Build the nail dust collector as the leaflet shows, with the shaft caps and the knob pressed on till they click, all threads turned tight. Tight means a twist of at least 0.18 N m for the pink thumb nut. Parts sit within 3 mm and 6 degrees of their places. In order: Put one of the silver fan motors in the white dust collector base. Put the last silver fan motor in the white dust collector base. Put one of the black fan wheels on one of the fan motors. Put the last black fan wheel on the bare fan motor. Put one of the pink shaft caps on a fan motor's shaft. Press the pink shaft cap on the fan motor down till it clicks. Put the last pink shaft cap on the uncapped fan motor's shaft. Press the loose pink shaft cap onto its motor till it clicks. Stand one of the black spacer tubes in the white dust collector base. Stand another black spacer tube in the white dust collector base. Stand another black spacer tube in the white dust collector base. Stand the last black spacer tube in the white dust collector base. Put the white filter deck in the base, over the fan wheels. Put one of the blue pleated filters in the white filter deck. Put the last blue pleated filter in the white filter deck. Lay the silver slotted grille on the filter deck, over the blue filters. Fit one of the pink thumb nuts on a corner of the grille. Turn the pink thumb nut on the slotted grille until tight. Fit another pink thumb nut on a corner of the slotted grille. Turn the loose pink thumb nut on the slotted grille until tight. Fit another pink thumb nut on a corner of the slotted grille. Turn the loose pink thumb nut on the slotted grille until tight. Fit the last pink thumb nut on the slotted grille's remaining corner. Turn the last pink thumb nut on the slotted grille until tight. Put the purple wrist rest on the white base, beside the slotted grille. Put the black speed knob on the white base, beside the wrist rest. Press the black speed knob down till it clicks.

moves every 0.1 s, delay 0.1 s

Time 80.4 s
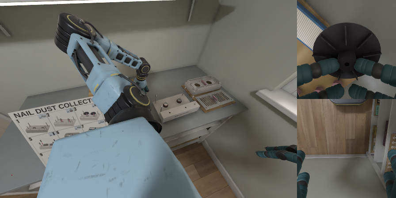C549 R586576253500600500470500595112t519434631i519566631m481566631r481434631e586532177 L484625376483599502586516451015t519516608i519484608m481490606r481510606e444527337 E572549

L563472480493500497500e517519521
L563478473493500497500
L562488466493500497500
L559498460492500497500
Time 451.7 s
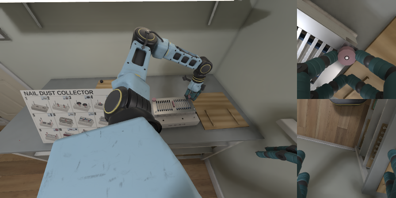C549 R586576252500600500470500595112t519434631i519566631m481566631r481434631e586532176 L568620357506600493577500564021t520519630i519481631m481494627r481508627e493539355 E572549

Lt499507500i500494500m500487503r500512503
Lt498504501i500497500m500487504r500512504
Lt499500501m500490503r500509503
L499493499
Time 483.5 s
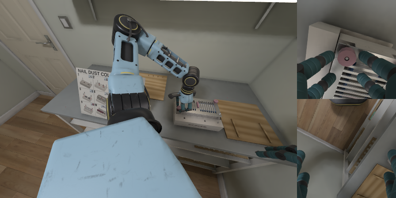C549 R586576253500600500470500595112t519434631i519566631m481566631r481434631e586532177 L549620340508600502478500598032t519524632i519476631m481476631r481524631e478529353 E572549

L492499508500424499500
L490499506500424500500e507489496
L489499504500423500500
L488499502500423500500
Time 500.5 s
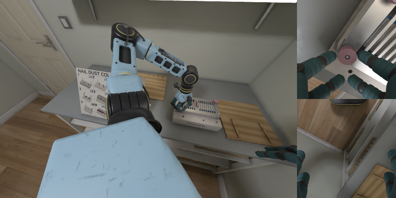C549 R586576253500600500470500595112t519434631i519566631m481566631r481434631e586532177 L546620337503600492593500536029t520523630i519478631m481490626r481510626e475535354 E572549

L498482500t499502501m500488504r500513504
L493477506501494500500m500491503r500510503
L484479518501483500500m500494502
L473485532500470500500
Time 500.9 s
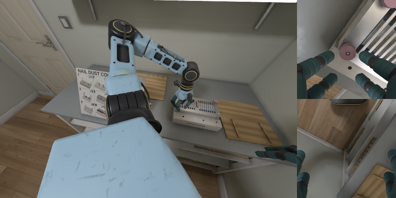C549 R586576253500600500470500595112t519434631i519566631m481566631r481434631e586532177 L545615339503600492592500539033t519525631i519475631m481478630r481523630e473533353 E572549

L464490544500460500500e474463476
L458492552500453500500e476465474
L456494555500450500500e479471475
L455495556500449500500r500501500e484478479
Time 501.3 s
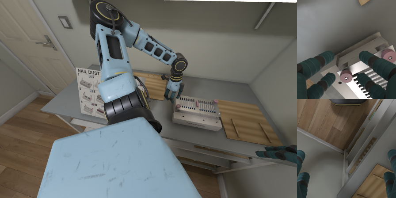C549 R586576253500600500470500595112t519434631i519566631m481566631r481434631e586532177 L534612353507600494566500575034t519525631i519475631m481475631r481524631e465521346 E572549

L455497556500449501500
L455499556501449501500
L455500555501449501500
L454503554501449501500e500495497
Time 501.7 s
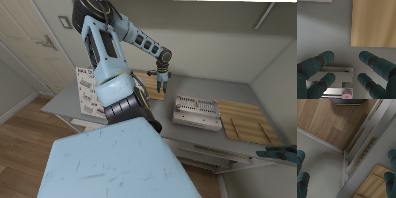C549 R586576253500600500470500595112t519434631i519566631m481566631r481434631e586532177 L520611372510600498513501599034t519525631i519475631m481475631r481525631e460515340 E572549

L452505552501449501500e503498500
L449508548501449501500e504500502
L445511543501449501500e503502503
L443515538501449501500e503505506
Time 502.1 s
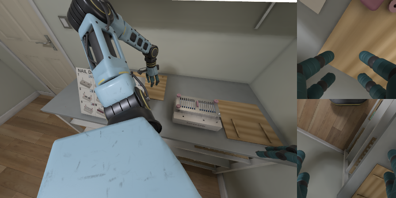C549 R586576253500600500470500595112t519434631i519566631m481566631r481434631e586532177 L502614391508600504449501586034t519525631i519475631m481475631r481525631e459514339 E572549

L442519535501449501500e504509509
L445526530500450501500e506514513
L452535526500452501500e509521517
L464538520501460501500e510523518
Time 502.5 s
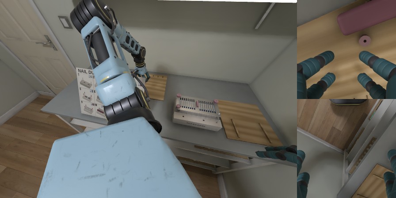C549 R586576253500600500470500595112t519434631i519566631m481566631r481434631e586532177 L484622403505600507411501545034t519525631i519475631m481475631r481525631e460519343 E572549

L477536512501471501500e510522516
L488526505501482501500
L495515500
hold
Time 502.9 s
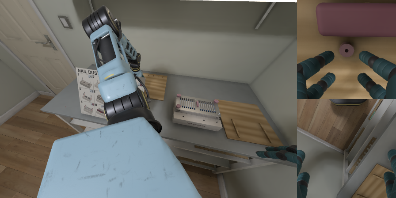C549 R586576252500600500470500595112t519434631i519566631m481566631r481434631e586532176 L478631406502600508402501520034t519525631i519475631m481475631r481525631e462524346 E572549

hold
hold
hold
hold
L501507502
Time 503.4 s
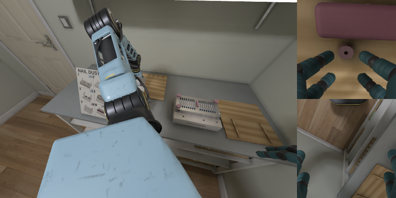C549 R586576252500600500470500595112t519434631i519566631m481566631r481434631e586532176 L478632406502600509402500519034t519525631i519475631m481475631r481525631e463524347 E572549

L502513505
L502517505
L501516502
L500510500
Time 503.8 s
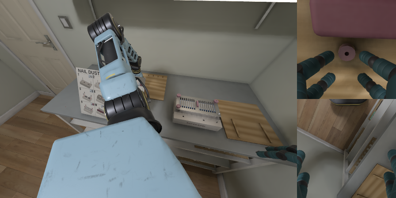C549 R586576253500600500470500595112t519434631i519566631m481566631r481434631e586532176 L479636408502600508402500519034t519525631i519475631m481475631r481525631e463528349 E572549

L499504499
hold
Lt500495499i500505500m500505500r500495500
Lt500495499i500510500m500510500r500490500
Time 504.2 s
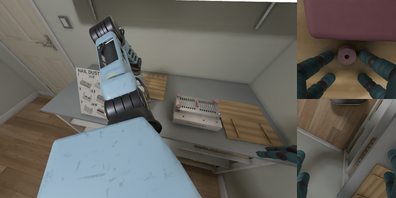C549 R586576252500600500470500595112t519434631i519566631m481566631r481434631e586532176 L479638408502600509402500519034t519525631i519475631m481475631r481525631e463530349 E572549

Lt500495500m500504500
Lt500496500i500504500m500505500r500496500
Lt500501500m500501500
Lt500496499i500506498m500507498r500496498
Lt500493497i500513495m500512496r500489496
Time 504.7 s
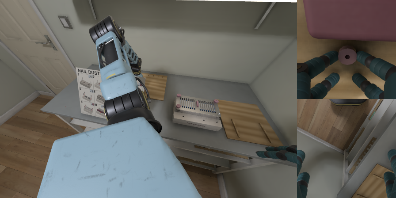C549 R586576252500600500470500595112t519434631i519566631m481566631r481434631e586532176 L479638408502600509402500519022t519520631i519482631m481482631r481517631e463530349 E572549

Lt500490496i500516493m500515494r500485494
Li500515494r500489495
Lt500490497i500516494m500508497r500492497
Lm500505498r500495498
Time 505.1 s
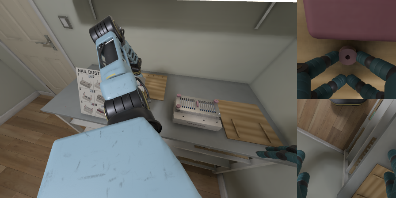C549 R586576252500600500470500595112t519434631i519566631m481566631r481434631e586532176 L479638408502600509402500519019t519519630i519484630m481494627r481507627e463530349 E572549

hold
hold
L500488499
L501476499
L507468500500502500500
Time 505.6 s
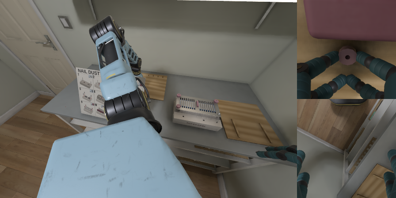C549 R586576252500600500470500595112t519434631i519566631m481566631r481434631e586532176 L479637408502600509402500519019t519519630i519484630m481494627r481506627e463528348 E572549

L515466500500505500500
L525468496500507500500
L532473492500508500500e508484495
L532480489500507500500e509486496
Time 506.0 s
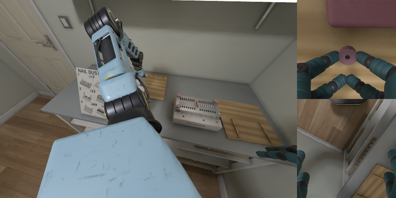C549 R586576252500600500470500595112t519434631i519566631m481566631r481434631e586532177 L484626407502600509403500524019t519519630i519484630m481494627r481506627e464522346 E572549

L528485489500506500500e509490498
L518491491e505494499
Le502498500
L502498497499501499500
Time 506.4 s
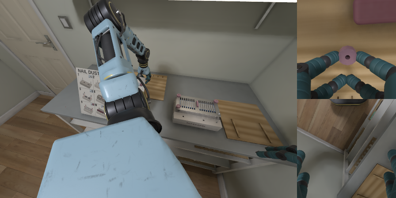C549 R586576253500600500470500595112t519434631i519566631m481566631r481434631e586532177 L492622405502600509404499530019t519519630i519484630m481494627r481506627e466519345 E572549

hold
hold
hold
B502498495
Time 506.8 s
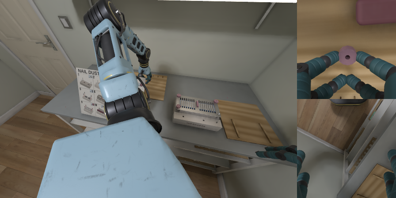C549 R586576253500600500470500595112t519434631i519566631m481566631r481434631e586532176 L493622404503600508405500530019t519519630i519484630m481494627r481506627e466519345 E572549

B506492482
B512484464
B517476449
B520472441
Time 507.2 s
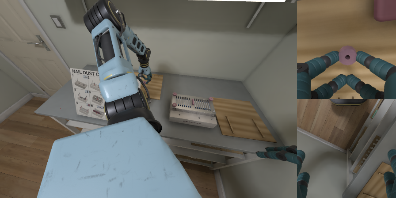C549 R587576252500600499470501595112t519434631i519566631m481566631r481434631e588532175 L494622404503600508405501530019t519519630i519484630m481494627r481506627e468519344 E572549

B520472440
B517476447
B512483462
L495501501 B506492480
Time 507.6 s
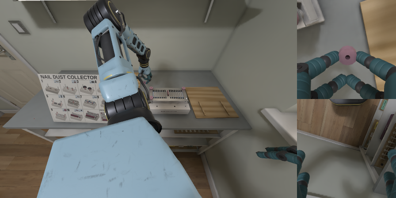C549 R585577253499600500470500595112t519434631i519566631m481566631r481434631e584532177 L492621405502600508405500530019t519519630i519484630m481494627r481506627e464519346 E572549

hold
hold
hold
hold
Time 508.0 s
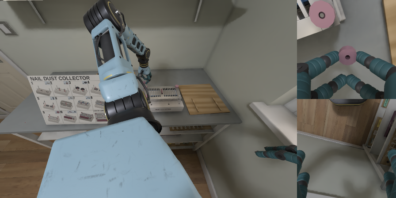C549 R585576253500600500470500595112t519434631i519566631m481566631r481434631e587532177 L493622404503600508405500530019t519519630i519484630m481494627r481506627e466519345 E572549

hold
hold
hold
hold
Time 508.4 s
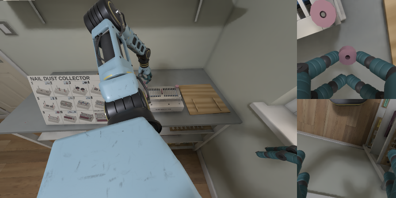C549 R586576252500600500470500595112t519434631i519566631m481566631r481434631e586532177 L493621404503600508405500530019t519519630i519484630m481494627r481506627e465519345 E572549

hold
hold
hold
hold
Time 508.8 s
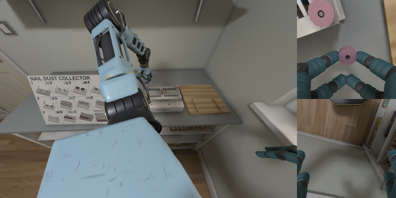C549 R586576252500600500470500595112t519434631i519566631m481566631r481434631e586532176 L493622404503600508405500530019t519519630i519484630m481494627r481506627e466519345 E572549

L505494495500491500500
L512488490500480500500
L522482484500467500500
L529477479500458500500e516481492
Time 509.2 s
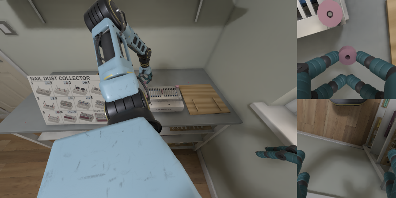C549 R586576252500600500470500595112t519434631i519566631m481566631r481434631e586532176 L495620403502600508402500522019t519519630i519484630m481494627r481506627e467518344 E572549

L533476476500452500500e514482491
L534476474500450500500e508487493
L534477474500449500500e507490494
L535478473500448499500e507493496
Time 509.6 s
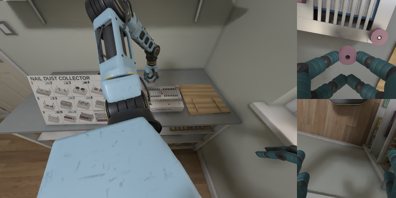C549 R586576253500600500470500595112t519434631i519566631m481566631r481434631e586532177 L505613396497600508404500472019t519519630i519484630m481494627r481506627e472511342 E572549

L536479473500448499500e505497499
L537480472500448499500e504501501
L537481472500448500500e505503503
L537483472500448500500e509504504
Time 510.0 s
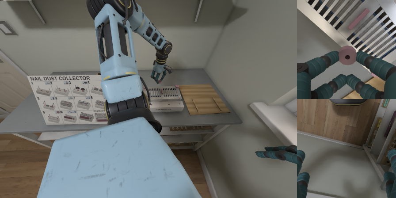C549 R586576253500600500470500595112t519434631i519566631m481566631r481434631e586532177 L517606388493600506436500423019t519519630i519484630m481494627r481506627e474509340 E572549

L537486471500448500500e513503505
L537490470500448499500e514504506
L537495469500448499500e517505507
L537500469500448499500e519506507
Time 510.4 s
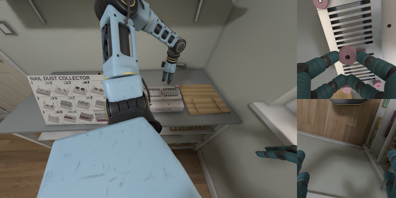C549 R586576253500600500470500595112t519434631i519566631m481566631r481434631e586532177 L529602378491600501490500401019t519519630i519484630m481494627r481506627e477509341 E572549

L536507469500448499500e522507507
L535513469500448499500e523508507
L531519470500449499500e523509507
L527523472500451499500e521511507
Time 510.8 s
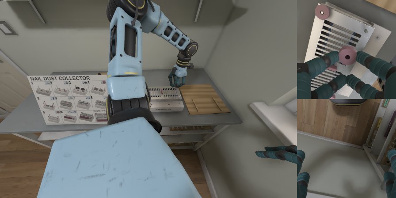C549 R586576253500600500470500595112t519434631i519566631m481566631r481434631e586532177 L541603368492600496547501412019t519519630i519484630m481494627r481506627e484511343 E572549

L519524478500458499500
L513521485500467499500
L506514492500480499500
hold
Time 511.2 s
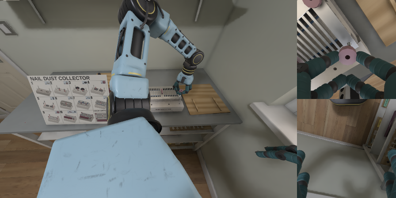C549 R586576253500600500470500595112t519434631i519566631m481566631r481434631e586532177 L549611361494600493585501448019t519519630i519484630m481494627r481506627e492514345 E572549

hold
L499500498500499499500
hold
hold
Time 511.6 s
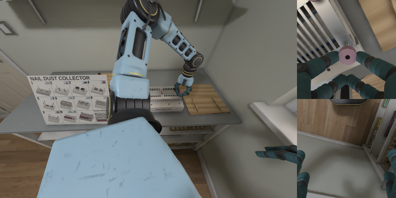C549 R586576253500600500470500595112t519434631i519566631m481566631r481434631e586532177 L550613360496600492588500453019t519519630i519484630m481494627r481506627e492514345 E572549

L499502499
L499506499
L499509499
L499509499
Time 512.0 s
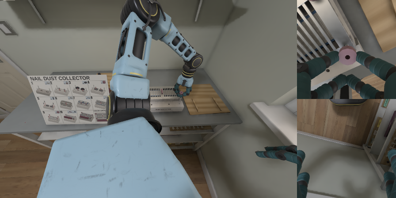C549 R586576253500600500470500595112t519434631i519566631m481566631r481434631e586532177 L550614360496600492588500453019t519519630i519484630m481494627r481506627e492514345 E572549

L499509499
L499508499
L499508499
L499508499
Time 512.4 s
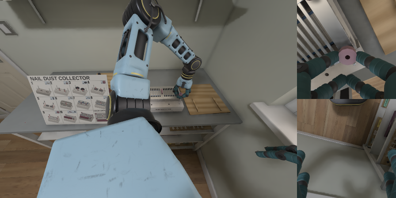C549 R586576253500600500470500595112t519434631i519566631m481566631r481434631e586532177 L550617360496600492588500453019t519519630i519484630m481494627r481506627e493516346 E572549

hold
hold
hold
hold
L497499501500524500500
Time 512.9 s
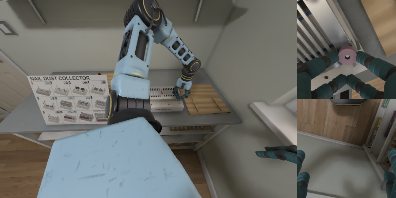C549 R586576253500600500470500595112t519434631i519566631m481566631r481434631e586532177 L550619360496600492588500453019t519519630i519484631m481494627r481506627e494517347 E572549

L494500504500549500500e493510507
L493500507500568500500e490512508
L494500509500574499500e490513508
L497499510500576500500
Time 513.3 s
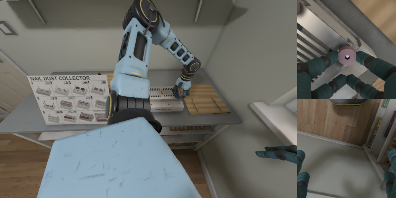C549 R586576253500600500470500595112t519434631i519566631m481566631r481434631e586532177 L548619362493600496552500415019t519518630i519483631m481494627r481506627e491520349 E572549

L499500510500577500500
L502500510501577500500e492513507
L504499509501577500500e493512506
L506499508501577500500e494511505
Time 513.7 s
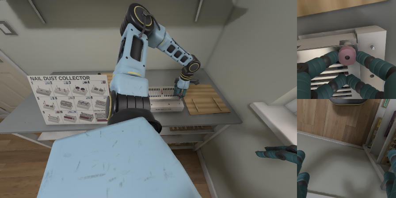C549 R586576253500600500470500595112t519434631i519566631m481566631r481434631e586532177 L548619365492600502478500402019t519518630i519483631m481494627r481506627e488524351 E572549

L508500506500577500500e493514506
L510500504500577500500e494513505
L511500502500577500500e494513505
L511500499500577500500e494513505
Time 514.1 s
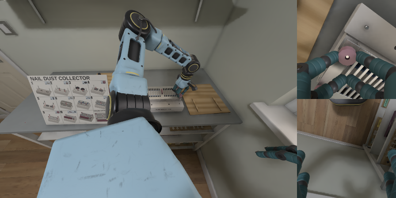C549 R586576253500600500470500595112t519434631i519566631m481566631r481434631e586532176 L550619368497600507411500454019t519518630i519484631m481494627r481506627e486528352 E572549

L511499496500577500500e494514505
L511500494500577500500e494513504
L509500492500577499500e495514504
L507500490500577499500e495512503
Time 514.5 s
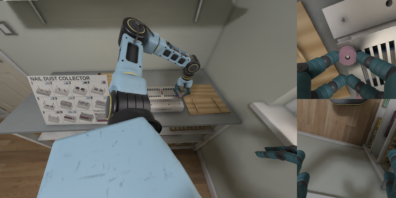C549 R586576252500600500470500595112t519434631i519566631m481566631r481434631e586532176 L555619368504600507413500550019t519519630i519484631m481494627r481506627e483533354 E572549

L505500488500577499500
L503500487501577499500
L501500487501576500500
L498500487500576500500
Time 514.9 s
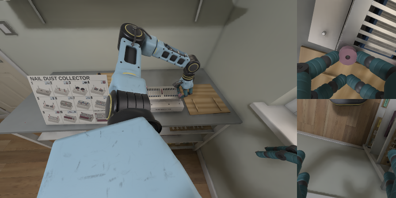C549 R586576253500600500470500595112t519434631i519566631m481566631r481434631e586532177 L557619365508600502472501596019t519519630i519484631m481494627r481506627e481536355 E572549

L495500487500577500500
L493500488500577500500
L492500490500573499500t500493498i500512496m500504499r500497499
L493500493500553500500t500498500i500504499m500501500r500499500
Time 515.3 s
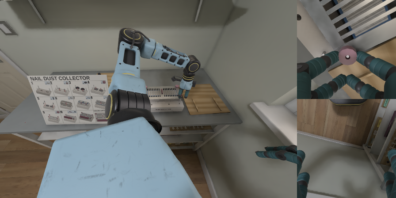C549 R586576253500600500470500595112t519434631i519566631m481566631r481434631e586532177 L556619361506600494565500576019t519519630i519484631m481494627r481506627e480540356 E572549

Lt500501500i500499500m500499500r500501500
L498500498500511500500t500503500i500497500m500497500r500503500
Lt500505500i500495500m500495500r500505500
hold
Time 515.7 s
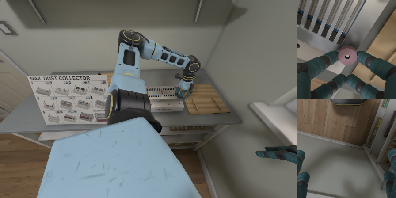C549 R586576253500600500470500595112t519434631i519566631m481566631r481434631e586532177 L554619360504600493587500549022t519521630i519482631m481493628r481508627e480540356 E572549

Lt500501500i500496500m500495501r500505501
Lm500491502r500509502
Lt500499500i500498500m500490503r500510503
Lm500490503r500509503
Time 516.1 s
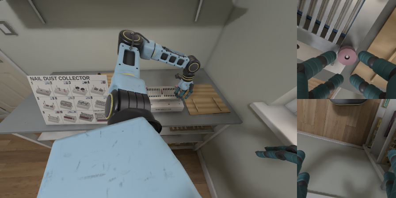C549 R586576253500600500470500595112t519434631i519566631m481566631r481434631e586532177 L554620360504600492587500549030t519523631i519477631m481485629r481515628e480541356 E572549

Lt500501501i500499500r500506502
Lm500496501r500504501
hold
Lm500498500
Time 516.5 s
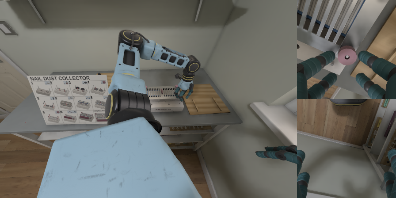C549 R586576253500600500470500595112t519434631i519566631m481566631r481434631e586532177 L554620360504600492587500549032t519524631i519476631m481477631r481523631e479541356 E572549

hold
L500499500500488500500
L503499502500466500500
L505498505500445500500
L505498507500433500500
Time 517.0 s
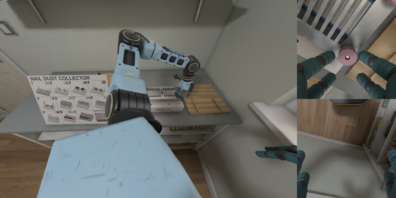C549 R586576253500600500470500595112t519434631i519566631m481566631r481434631e586532177 L555620360505600493575500566032t519524631i519476631m481476631r481523631e480541356 E572549

L504498508500429500500
L502498509500428499500
L499499510500427500500e504489498
L497499510500427500500e505486497
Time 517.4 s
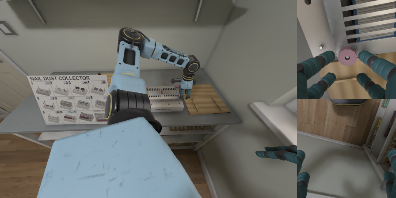C549 R586576253500600500470500595112t519434631i519566631m481566631r481434631e586532177 L557619364509600499504501600032t519524631i519476631m481476631r481523631e480539356 E572549

L495498509501427500500e506486497
L493498508501427500500e506487497
L491498506500427500500e506488497
L490499505500427500500
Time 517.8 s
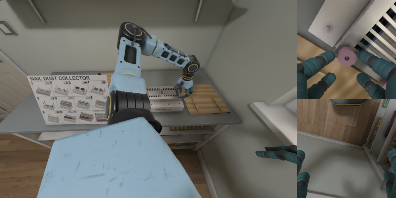C549 R586576253500600500470500595112t519434631i519566631m481566631r481434631e586532177 L555619368506600506422500562032t519524631i519476631m481476631r481523631e482534354 E572549

L489499503500427500500
L488499501500428500500
L488499498500428500500
L488498496500427500500e509487496
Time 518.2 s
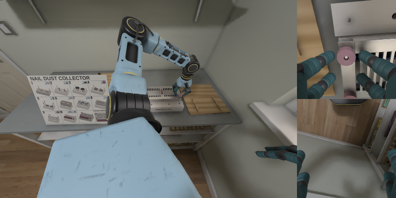C549 R586576253500600500470500595112t519434631i519566631m481566631r481434631e586532177 L552619369500600508400500495032t519524631i519476631m481476631r481523631e483531354 E572549

L489498494500427500500
L491498492500427500500
L492499490500427500500
L494499489500427501500e510489495
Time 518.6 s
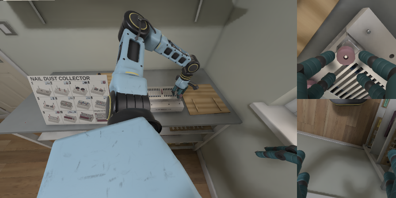C549 R586576253500600500470500595112t519434631i519566631m481566631r481434631e586532177 L548619367494600505437500423032t519524631i519476631m481476631r481523631e485528352 E572549

L496499491500440501500t500494499i500505500m500505500r500496500e510490495
L498499494500462500500
Lt500494500m500505500r500496500
Lt500496500i500504500m500505500r500496500
